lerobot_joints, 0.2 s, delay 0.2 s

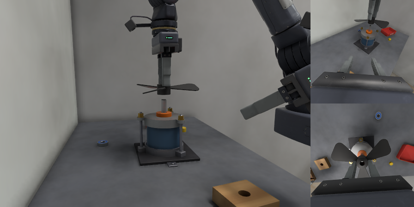R joints -8 30 -15 85 -14 65 14, 511 -279 200, 0 0 -100, -24 -97 0, 35. L joints 21 44 40 123 -42 -7 -23, 443 -35 157, 35 -77 -53, -91 -41 0, 56. Torso joints 490. Base. Camera 790 268 235, -41 -90 -15, -91 42 -1
{"right_j1.pos": -7.7, "right_j2.pos": 29.6, "right_j3.pos": -15.0, "right_j4.pos": 84.7, "right_j5.pos": -13.9, "right_j6.pos": 65.4, "right_j7.pos": 14.4, "right_grip.pos": 32, "left_j1.pos": 21.2, "left_j2.pos": 43.6, "left_j3.pos": 40.0, "left_j4.pos": 123.2, "left_j5.pos": -42.0, "left_j6.pos": -7.5, "left_j7.pos": -23.3, "left_grip.pos": 51, "t1.pos": 489.7, "forward.pos": 0.0, "left.pos": 0.0, "turn_left.pos": 0.0}

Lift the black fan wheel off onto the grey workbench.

{"right_j1.pos": -9.0, "right_j2.pos": 30.8, "right_j3.pos": -14.6, "right_j4.pos": 82.2, "right_j5.pos": -13.6, "right_j6.pos": 67.1, "right_j7.pos": 15.7, "right_grip.pos": 0, "left_j1.pos": 21.3, "left_j2.pos": 43.6, "left_j3.pos": 40.1, "left_j4.pos": 123.2, "left_j5.pos": -42.1, "left_j6.pos": -7.4, "left_j7.pos": -23.3, "left_grip.pos": 51, "t1.pos": 489.5, "forward.pos": 0.0, "left.pos": 0.0, "turn_left.pos": 0.0}
